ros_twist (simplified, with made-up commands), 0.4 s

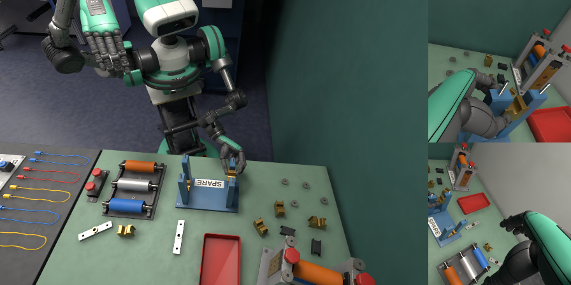R 444 -224 536, 0 0 -100, 100 0 0, 96, tips 15 -12 123, 21 106 124, 4 106 125, -13 107 122, -28 104 102. L 674 14 162, 76 -42 -50, -49 -87 -1, 21, tips 15 -30 124, 23 -66 125, 6 -66 125, -10 -43 56, -22 -42 51. Base. Camera 1023 -222 849, -57 27 -78, 41 91 1

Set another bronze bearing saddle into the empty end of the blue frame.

right_twist: {linear: {x: 0.000, y: 0.000, z: 0.000}, angular: {x: 0.00, y: 0.00, z: 0.00}}
right_gripper: {position: 0.096}
right_thumb: {thumb_x: 0.000, thumb_y: 0.000, thumb_z: 0.000}
right_index: {index_x: 0.000, index_y: 0.000, index_z: 0.000}
right_middle: {middle_x: 0.000, middle_y: 0.000, middle_z: 0.000}
right_ring: {ring_x: 0.000, ring_y: 0.000, ring_z: 0.000}
right_little: {little_x: 0.000, little_y: 0.000, little_z: 0.000}
left_twist: {linear: {x: 0.000, y: 0.000, z: -0.184}, angular: {x: 0.00, y: 0.00, z: 0.00}}
left_gripper: {position: 0.006}
left_thumb: {thumb_x: 0.000, thumb_y: 0.000, thumb_z: 0.000}
left_index: {index_x: 0.000, index_y: 0.000, index_z: 0.000}
left_middle: {middle_x: 0.000, middle_y: 0.000, middle_z: 0.000}
left_ring: {ring_x: 0.000, ring_y: 0.000, ring_z: 0.000}
left_little: {little_x: 0.000, little_y: 0.000, little_z: 0.000}
cmd_vel: {linear: {x: 0.000, y: 0.000}, angular: {z: 0.000}}
